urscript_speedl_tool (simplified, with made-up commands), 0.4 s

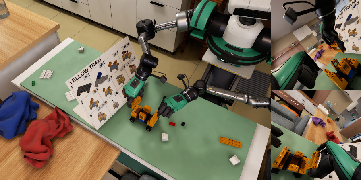R -2 873 616, -1 100 0, -70 0 -71, 40, tips 16 7 125, 16 79 125, 6 45 63, -10 43 56, -22 42 51. L 113 873 546, -50 82 -28, 72 57 40, 0, tips 21 -44 80, 17 -48 124, 6 -44 74, -10 -40 66, -22 -39 59. Base. Camera 1017, 0 78 62, 100 0 0

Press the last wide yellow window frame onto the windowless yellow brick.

right: speedl(in_tool([-0.021, -0.015, 0.084, 0.00, 0.00, -0.38]), a=5)
right: rq_move(189)
right: set_thumb([0.000, 0.000, 0.000])
right: set_index([0.000, 0.000, 0.000])
right: set_middle([0.000, 0.000, 0.000])
right: set_ring([0.000, 0.000, 0.000])
right: set_little([0.000, 0.000, 0.000])
left: speedl(in_tool([0.036, 0.002, 0.038, 0.08, 0.05, 0.05]), a=5)
left: rq_move(255)
left: set_thumb([0.000, 0.000, 0.000])
left: set_index([0.000, 0.000, 0.000])
left: set_middle([0.000, 0.000, 0.000])
left: set_ring([0.000, 0.000, 0.000])
left: set_little([0.000, 0.000, 0.000])
set_base([0.000, 0.000, 0.000])
